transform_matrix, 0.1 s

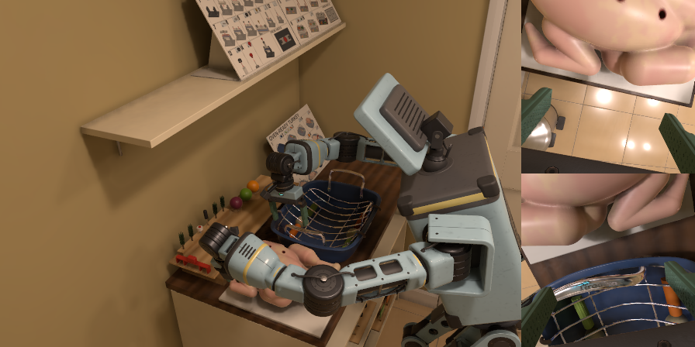R 534 -2 191, -14 6 -99, 94 -30 -15, 110. L 595 291 165, -21 -31 -93, -97 20 15, 110. Base. Camera 190 1228 1097, 29 -82 -49, -95 -30 -7
right matrix: 0.306 0.942 -0.139 0.534 0.952 -0.299 0.065 -0.002 0.019 -0.152 -0.988 0.191; gripper: 0.110
left matrix: -0.136 -0.968 -0.209 0.595 -0.929 0.198 -0.311 0.291 0.343 0.152 -0.927 0.165; gripper: 0.110
base: 0.000 0.000 0.000

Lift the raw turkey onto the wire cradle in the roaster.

right matrix: 0.247 0.957 -0.151 0.537 0.969 -0.241 0.057 0.007 0.018 -0.161 -0.987 0.192
left matrix: -0.136 -0.968 -0.209 0.595 -0.929 0.198 -0.312 0.291 0.343 0.152 -0.927 0.165
